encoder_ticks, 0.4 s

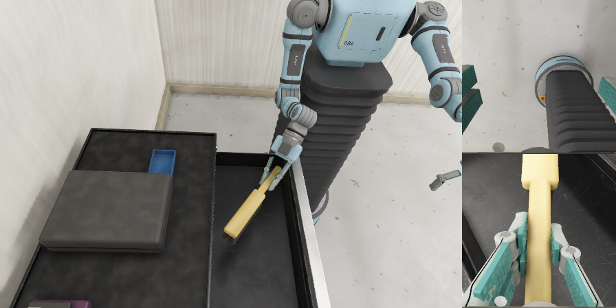R joints 13 0 108 -26 -79 27, 496 -312 997, 62 -43 -66, -55 -84 3, 21. L joints 67 0 46 0 -113 0, 552 212 1074, 0 0 -100, 0 -100 0, 120. Torso joints 459. Camera 986 -474 1714, -64 5 -76, 0 100 6
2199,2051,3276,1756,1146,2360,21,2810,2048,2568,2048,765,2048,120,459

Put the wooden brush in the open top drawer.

2124,2192,3132,1983,1346,2330,1,2809,2049,2571,2048,765,2047,120,459
